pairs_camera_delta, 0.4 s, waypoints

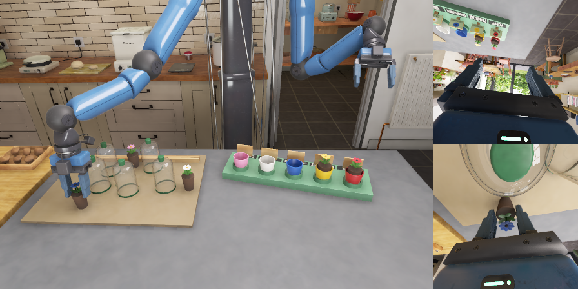R -410 140 859, 3 94 34, 100 0 -8, 43. L 525 -206 974, -15 95 -29, 97 9 -23, 94. Base. Camera 1487, -4 -87 -50

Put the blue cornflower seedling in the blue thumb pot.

R: rotation rx=+0.1 ry=-0.3 rz=-0.1 grip=-4 | L: position x=+0 y=+0 z=+0 | base forward=+0 left=+0 turn_left=+0.0
